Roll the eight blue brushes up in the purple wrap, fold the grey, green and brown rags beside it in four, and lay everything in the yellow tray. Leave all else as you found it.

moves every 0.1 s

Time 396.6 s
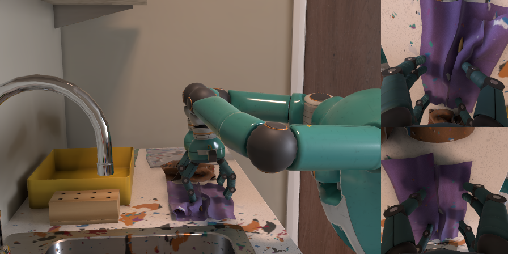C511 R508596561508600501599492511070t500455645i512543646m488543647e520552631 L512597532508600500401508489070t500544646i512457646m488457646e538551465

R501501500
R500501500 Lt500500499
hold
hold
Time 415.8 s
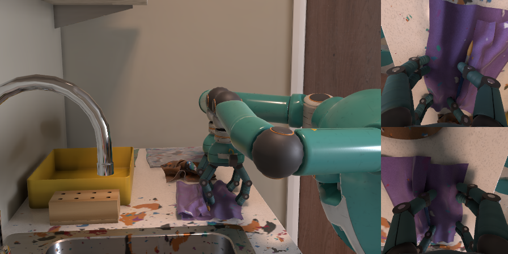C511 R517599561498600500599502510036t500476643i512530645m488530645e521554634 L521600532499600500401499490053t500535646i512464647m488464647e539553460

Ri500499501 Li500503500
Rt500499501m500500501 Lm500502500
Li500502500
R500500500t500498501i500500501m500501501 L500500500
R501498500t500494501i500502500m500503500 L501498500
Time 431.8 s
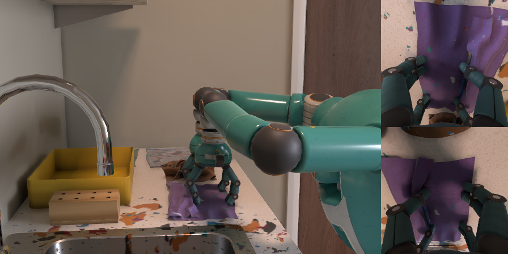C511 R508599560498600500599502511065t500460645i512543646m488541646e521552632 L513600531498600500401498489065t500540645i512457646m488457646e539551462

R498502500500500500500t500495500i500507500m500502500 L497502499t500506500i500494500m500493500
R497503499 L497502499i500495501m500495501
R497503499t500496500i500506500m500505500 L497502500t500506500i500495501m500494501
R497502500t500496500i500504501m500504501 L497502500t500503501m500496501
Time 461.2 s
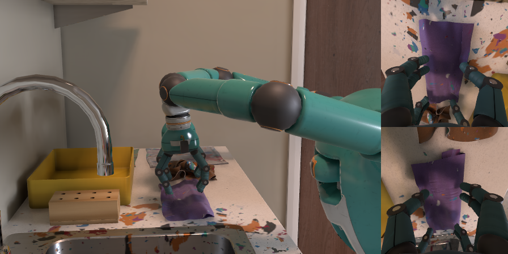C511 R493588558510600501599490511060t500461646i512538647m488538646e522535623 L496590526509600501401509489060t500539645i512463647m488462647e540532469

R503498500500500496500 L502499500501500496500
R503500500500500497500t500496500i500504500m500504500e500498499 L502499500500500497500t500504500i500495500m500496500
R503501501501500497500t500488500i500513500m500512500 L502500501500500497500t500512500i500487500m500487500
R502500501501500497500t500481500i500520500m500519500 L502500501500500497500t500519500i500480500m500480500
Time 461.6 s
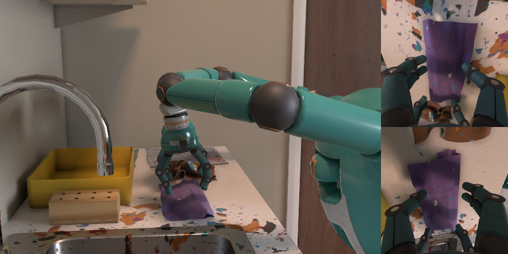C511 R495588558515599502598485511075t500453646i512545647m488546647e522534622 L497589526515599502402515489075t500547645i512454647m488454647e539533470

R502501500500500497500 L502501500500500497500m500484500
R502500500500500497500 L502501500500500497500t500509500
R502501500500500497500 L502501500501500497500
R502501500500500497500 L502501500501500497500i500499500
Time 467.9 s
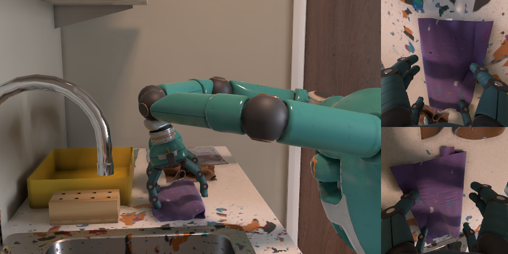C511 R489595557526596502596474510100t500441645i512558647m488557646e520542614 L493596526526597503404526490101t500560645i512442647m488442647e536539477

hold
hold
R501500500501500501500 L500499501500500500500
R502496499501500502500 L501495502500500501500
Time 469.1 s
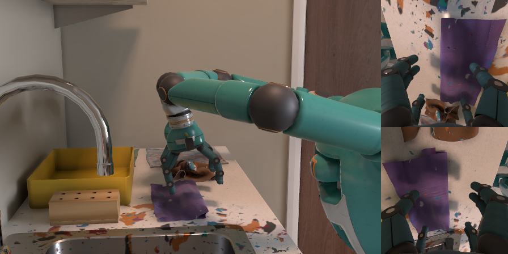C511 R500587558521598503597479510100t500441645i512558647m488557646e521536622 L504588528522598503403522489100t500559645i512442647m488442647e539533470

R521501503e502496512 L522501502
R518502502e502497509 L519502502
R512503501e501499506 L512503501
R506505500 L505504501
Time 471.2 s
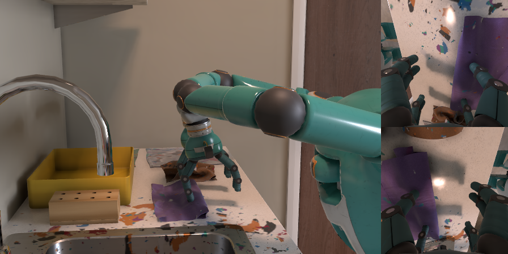C511 R509592559521598503597479510100t500440645i512558647m488557646e522537627 L514593529522597503403522490100t500559645i512442647m488442647e541534465

R507500501 L506501501
R507500500 L506501501
R507500500 L506500501
R507499501 L506499501
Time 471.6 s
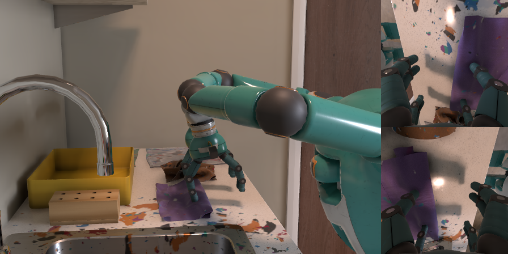C511 R512592559521598503597479510100t500440645i512558647m488557646e522537628 L517593530522598503403522489101t500560645i512442647m488442647e541534464

R507499501t500501500 L506500500t500499500
R507500501 L506500500
R507500500 L506500501
R506500500 L506500501
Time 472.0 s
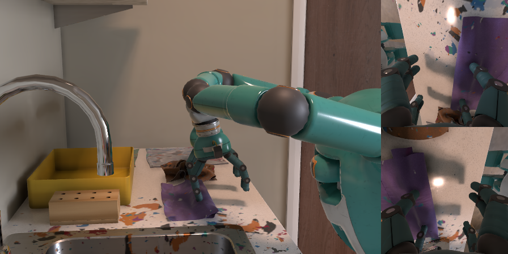C511 R515592559521598503597479510099t500441645i512558647m488557646e522537629 L519593530522598503403522489100t500559645i512442647m488442647e542534463

R506499501 L506500500
R507499501 L506500500
R507500501 L506500501
R507500501 L506500501
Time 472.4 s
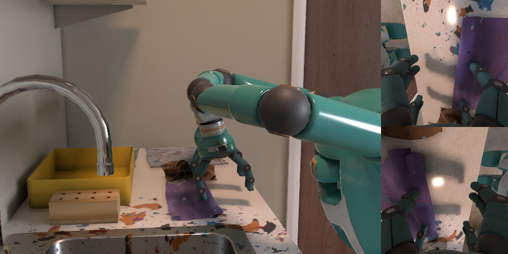C511 R518591560521598503597479510099t500441645i512558647m488557646e523536630 L522593530522598503403522489100t500559645i512442647m488442647e542533462

R507500501 L506501501
R505500500 L504501500
R502500500 L502501500
Lt500500501
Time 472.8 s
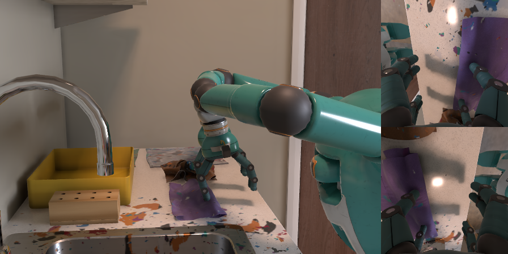C511 R520591560521598503597479510099t500441645i512558647m488557646e523536631 L524593530522598503403522489100t500559645i512442647m488442647e543533462

hold
hold
hold
hold
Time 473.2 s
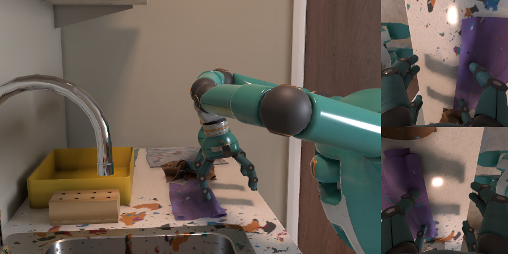C511 R520591560521598503597479510099t500441645i512558647m488557646e523536631 L524593530522598503403522489100t500559646i512442647m488442647e543533462

hold
hold
Lt500501499
hold
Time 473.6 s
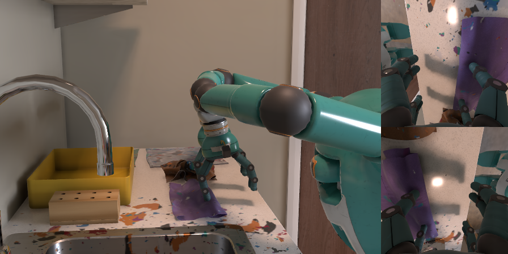C511 R520591560521598503597479510099t500441645i512558647m488557646e523536631 L524593530522598503403522489100t500559646i512442647m488442647e543533462

R501500500
R503500500 L503501500
R506501501 L505500500
R507501501 L506500501
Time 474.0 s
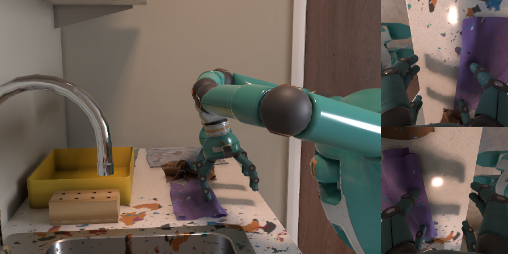C511 R522591560521598503597479511099t500441645i512558647m488557646e523536631 L525593530522598502403522489101t500560645i512442647m488442647e543533461

R507501501 L506500501
R507501501 L506500500
R507500501 L506499500
R507499500 L506499501
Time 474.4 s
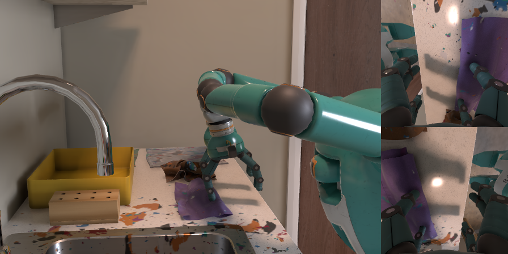C511 R525592560521598503597479510099t500441645i512558647m488557646e523536632 L527593531522598503403522489101t500560645i512442647m488442647e543533461

R506499500 L506500501
R506500501 L506501501
R506500501 L505501500
L503501500
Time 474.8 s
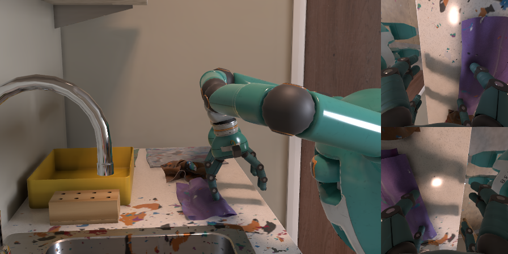C511 R527591561521598503597479510099t500441645i512558647m488557646e523536633 L530593531522598502403522489101t500560645i512442647m488442647e544532460

R501500500 Lt500499501
hold
hold
Lt500498500
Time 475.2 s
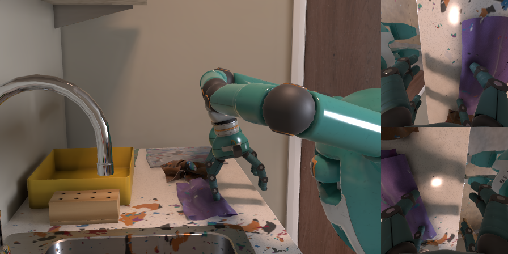C511 R528591561521598503597479510099t500441645i512558647m488557646e523536633 L530593531522598503403522489101t500560646i512442647m488442647e544532460

hold
hold
R500497500 L500497500
R499494500 L499494500
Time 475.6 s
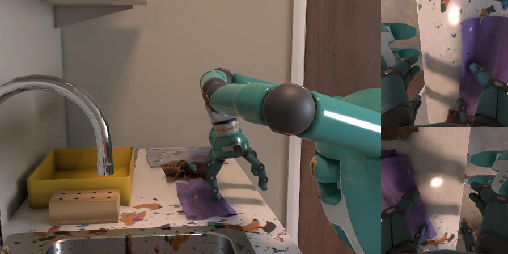C511 R528591561521598503597479510099t500441645i512558647m488557646e523536633 L530593531522598502403522489100t500559645i512442647m488442647e544532460

R498493500 L498492500
R497494499 L497492500
R492495499 L493494499t500501500
R486497498 L488497499
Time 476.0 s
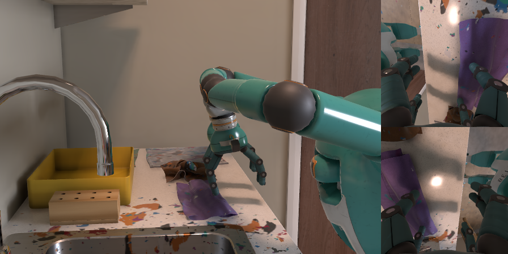C511 R526588561521598503597479510099t500441645i512558647m488557646e524535632 L528590531522597503403522489100t500559645i512442647m488442647e544531460

R484499498 L486499499
R484501499 L486500498
R488503499 L490503499
R493505499 L494506499
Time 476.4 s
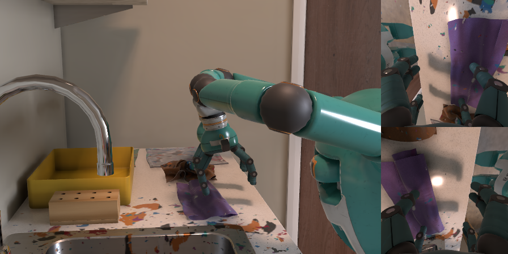C511 R519588560521598503597479510099t500441645i512558647m488557646e523536630 L523590530522597503403523489100t500559646i512442647m488442647e543532462

R496506499 L496507500
R497506500 L497506500
L499504500
R500501500
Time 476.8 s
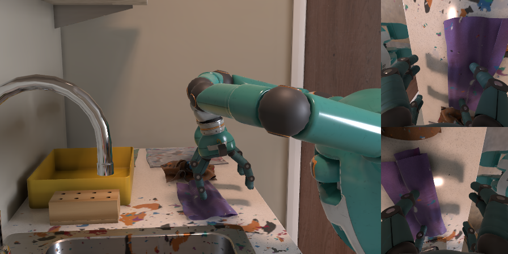C511 R518591560521598503597479510099t500441645i512558647m488557646e522538630 L522592530522597503403523489100t500559646i512442647m488442647e542534462

hold
R500500500
Lt500504500i500496500m500495500
R500498500 L500497498t500513500i500487500m500487500
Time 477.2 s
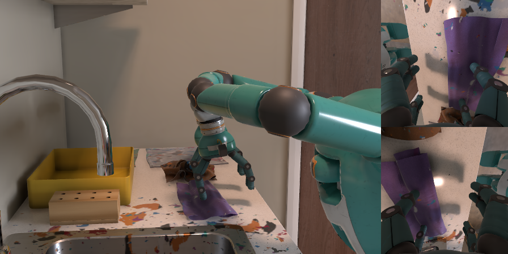C511 R518591560521598503597479510099t500441645i512558647m488557646e522538630 L522592530522597503403522489106t500562646i512439647m488439647e542534462

R500495500 L500494495t500512501i500489501
R500492500 L501493493t500507501i500490500m500490500
R500491500e501494500 L502494492t500505500m500495500
R500491500e502493500 L502497489503500501500t500503499
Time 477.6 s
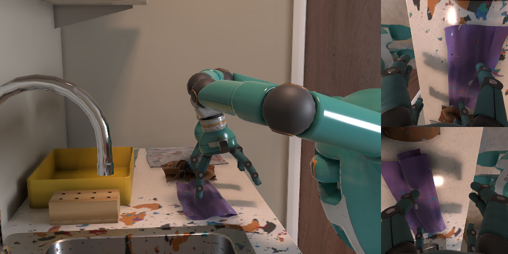C511 R518587560521598503597479510099t500441645i512558647m488557646e523536630 L522589527522598503403522490126t500574646i512426647m488426647e544532460

R500492500e502494501 L503500486507500503500
R500494500 L504502483511499505500
R500496501 L504502482513499506500
R500497501 L504503482513499506500
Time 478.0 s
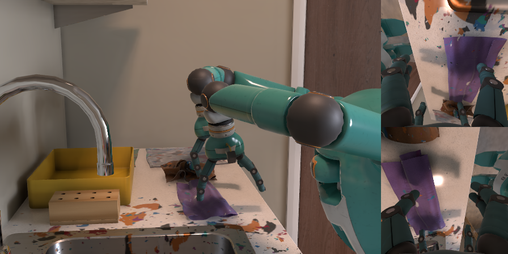C511 R518585560521598503597479510099t500441645i512558647m488557646e523534630 L524590520514597520402516492126t500575645i512426647m488426647e552535446

R500497501 L504504483513500506500
R500497501 L503504484511500505500
R500497502 L503504486509499504500
R500497503 L502506490
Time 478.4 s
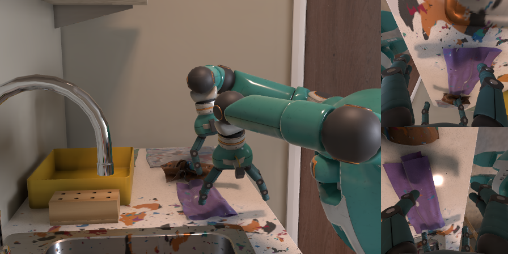C511 R518583561521598503597479510099t500441645i512558647m488557646e524534631 L525592514507594534401510492126t500575645i512426647m488426647e564538434

R500497503 L501507493
R499497502 L500509495
R499497502 L500510496
R500497502 L500510496
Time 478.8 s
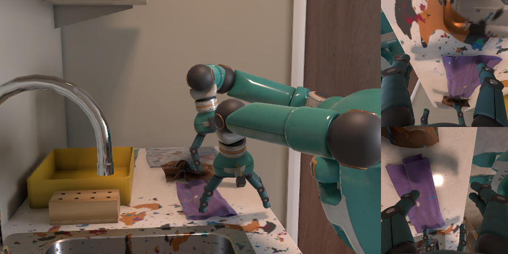C511 R518582562521598503597479510099t500441645i512558647m488557646e524533631 L525596512507594534401510493126t500575645i512426647m488426647e566540432

R500498503 L499508497
R500498503 L497505499
R500498502 L494502500
R499498502 L493501500
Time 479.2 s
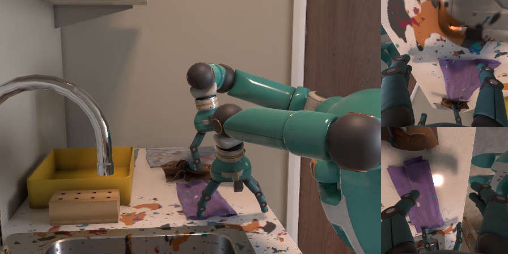C511 R518581563521598503597479510099t500441645i512558647m488557646e524533632 L523598511507594534401510493126t500575645i512426647m488426647e565541432

R499498502 L492501500
R500497502 L491501501e496498504
R500498502 L491500501
R500498502 L490499501
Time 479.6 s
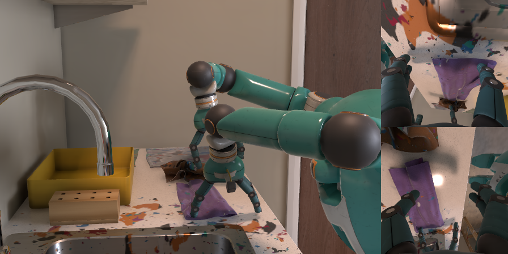C511 R518580564521598503597479510099t500441645i512558647m488557646e524533633 L520598511507594534401510493126t500575645i512426647m488426647e563541433

R500498502 L489500502
R500499502 L489500503
R500499502 L490500504
L491499503
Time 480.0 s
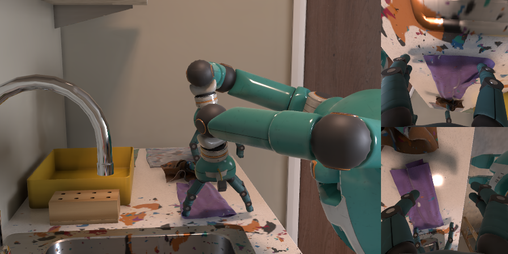C511 R518580565521598503597479510099t500441645i512558647m488557646e525532634 L515598513507594534401510493126t500575645i512426647m488426647e560542436

R500499501 L492500502
L495500501
hold
hold
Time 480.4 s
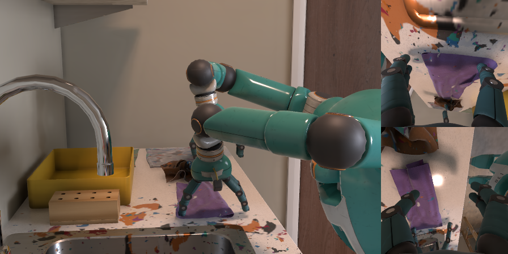C511 R518579565521598503597479510099t500441645i512558647m488557646e525532634 L513598513507594534401510493126t500575645i512426647m488426647e559542437

hold
hold
R499499503 L499500505
R499498507 L498500510
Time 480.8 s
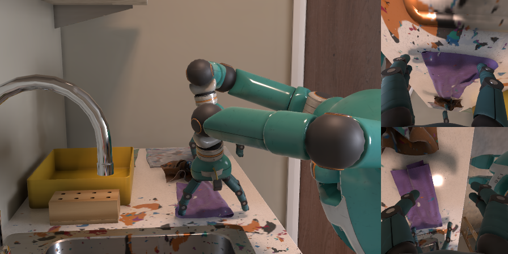C511 R518579566521598503597479510099t500441645i512558647m488557646e525532634 L513598514507594534401510493126t500575645i512426647m488426647e558542438

R499498511 L496499514
R499498512 L495499516
R498498513e505497511 L496499517
R498498513e505496510 L496500517
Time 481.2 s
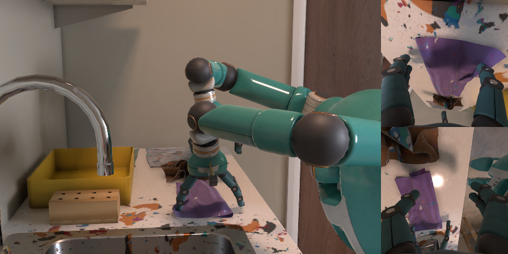C511 R517578571521598503597479510099t500441645i512558647m488557646e527532639 L511598521507594534401510493126t500575645i512426647m488426647e554542442

R498497512 L496500517
R498498512 L497500517
R497499513 L497500517
R497498512 L497500518
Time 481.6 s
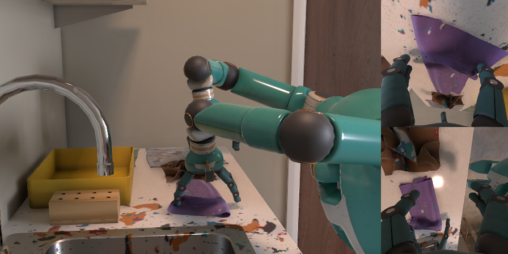C511 R516577576521598503597479510099t500441645i512558647m488557646e528532643 L509598529507594534401510493126t500575645i512426647m488426647e549542447

R496498512 L497500518
R496499512 L497500518
R496499512 L497500518
R496499512 L497500518
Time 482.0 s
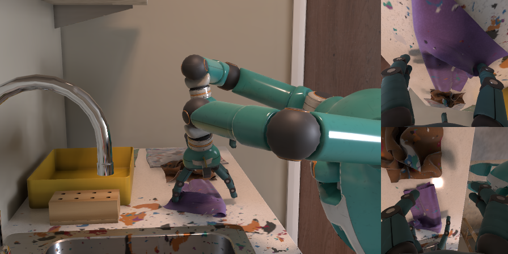C511 R514577582521598503597479510099t500441645i512558647m488557646e530532647 L508598537507594534401510493126t500575645i512426647m488426647e545542453

R496499512 L497500518
R496499512 L498500518
R496499512 L497500518
R495500513 L497500519
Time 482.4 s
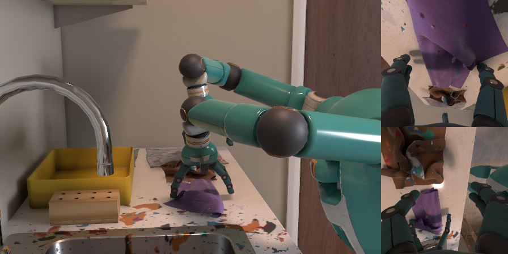C511 R512576587521598503597479510099t500441645i512558647m488557646e532533651 L507598545507594534401510493126t500575645i512426647m488426647e541543460

R495500514 L497500519
R495500515e507498510 L497500519
R494500515 L497500520
R494500514 L497500520e494498517
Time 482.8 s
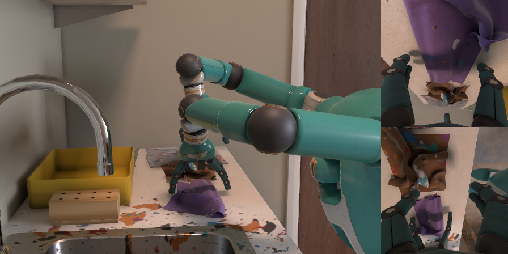C511 R510576594521598503597479510099t500441645i512558647m488557646e534533654 L505598554507594534401510493126t500575645i512426647m488426647e538543467

R494500515 L497500519e495498516
R495500515 L497500519e495499517
R495500514 L497499519e495499518
R495501513 L498500517e496501515
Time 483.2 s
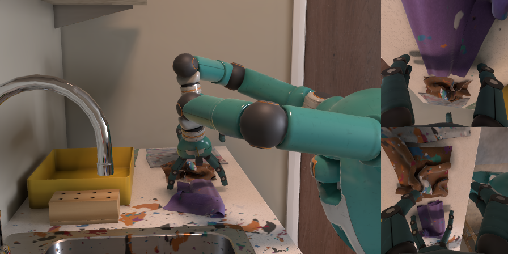C511 R508576600521598503597479510099t500441645i512558647m488557646e536533658 L504598562507594534401510493126t500575645i512426647m488426647e535542475

R496500511 L498500515e497500513
R496499510 L498500514
R497500509 L498500512
R497500507 L498500510
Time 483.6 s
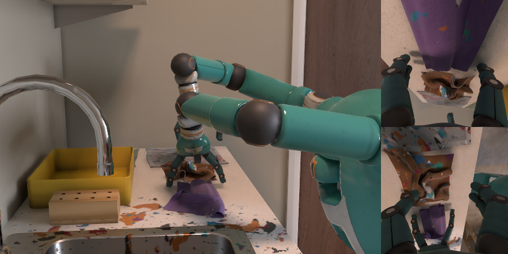C511 R506576604521598503597478510099t500441645i512558647m488557646e538534660 L503598568507594534401510493126t500575645i512426647m488426647e534542481

hold
R499500501 L500500501
R500500500
L500500500
L500500500
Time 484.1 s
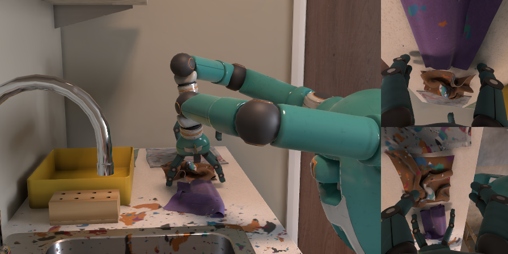C511 R506576605521598503597479510099t500441645i512558647m488557646e538534660 L503598568507594534401510493126t500575645i512426647m488426647e534542482

L500496499
L500490498
L501486497
L502485496
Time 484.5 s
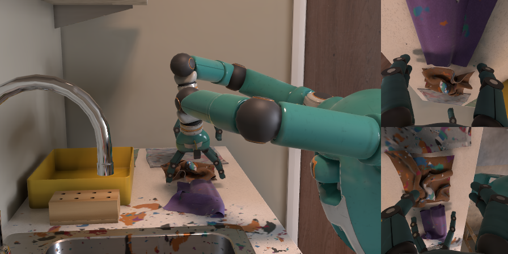C511 R506576605521598503597479510099t500441645i512558647m488557646e538534660 L503594568507594534401510493126t500575645i512426647m488426647e534540482

L506485489497501499500
L511486480494501497500
L514487474492500497500
L517488473490501497500
